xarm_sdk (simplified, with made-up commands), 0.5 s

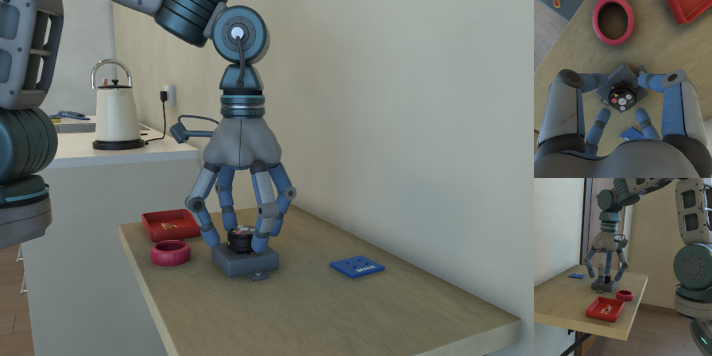R 466 -166 51, 0 0 -100, 99 -17 0, 73, tips 0 -46 158, 45 0 157, 0 46 158, -46 0 158. Base. Camera 127 -651 250, 60 77 -21, 79 -62 0
arm.set_servo_cartesian([466.2, -165.8, 51.4, -179.9, -0.1, 80.4])
arm.set_gripper_position(385)
arm.move_thumb(0.0, -46.0, 157.7)
arm.move_index(45.5, 0.0, 157.5)
arm.move_middle(0.0, 45.7, 158.0)
arm.move_ring(-46.0, 0.0, 157.7)
base.move(0.0, 0.0, 0.0)

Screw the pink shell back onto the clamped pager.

arm.set_servo_cartesian([456.0, -154.6, 88.6, -179.9, -0.1, 92.7])
arm.set_gripper_position(405)
arm.move_thumb(0.0, -47.6, 157.7)
arm.move_index(47.5, 0.0, 157.5)
arm.move_middle(0.0, 47.9, 158.0)
arm.move_ring(-47.9, 0.0, 157.7)
